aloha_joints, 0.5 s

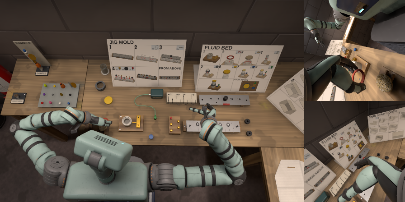R joints 3 87 68 129 -140 134 -101, 383 -394 279, 62 50 -60, 32 -87 -38, 81, tips 13 -10 103, 18 89 104, 3 90 105. L joints 67 67 -34 142 113 -72 -1, 361 73 93, 29 -16 -94, 22 97 -10, 39, tips 13 -12 105, 20 -63 105, 5 -64 105. Torso joints 155. Base. Camera 43 -186 1187, 38 1 -93, 1 -100 0
[1.166, 1.173, -0.586, 2.479, 1.974, -1.255, -0.010, 0.48, 0.013, -0.012, 0.105, 0.020, -0.063, 0.105, 0.005, -0.064, 0.105, 0.060, 1.511, 1.183, 2.255, -2.442, 2.347, -1.771, 1.00, 0.013, -0.010, 0.103, 0.018, 0.089, 0.104, 0.003, 0.090, 0.105, 0.155, 0.000, 0.000, 0.000]

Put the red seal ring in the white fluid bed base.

[1.474, 0.790, -0.855, 2.161, 2.021, -1.385, 0.106, 0.30, 0.013, -0.018, 0.104, 0.019, -0.060, 0.105, 0.005, -0.062, 0.105, 0.060, 1.512, 1.192, 2.254, -2.441, 2.353, -1.775, 1.00, 0.013, -0.010, 0.103, 0.018, 0.089, 0.104, 0.003, 0.090, 0.105, 0.155, 0.000, 0.000, 0.000]
